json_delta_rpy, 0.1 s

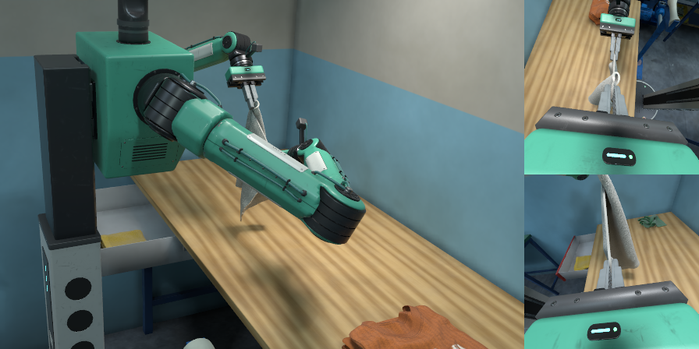R 447 -28 1103, -6 93 -37, 100 6 -1, 3. L 451 123 1222, -1 -67 -74, -100 1 0, 5. Base. Camera -349 -1418 1696, 45 81 -37, 89 -46 6

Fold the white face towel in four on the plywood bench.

{"right": {"position": {"x": 1.4, "y": -7.3, "z": 6.8}, "rotation": {"roll": -1.9, "pitch": 0.0, "yaw": -0.3}, "grip": 0.00}, "left": {"position": {"x": 0.1, "y": -0.2, "z": -1.4}, "grip": 0.06}}
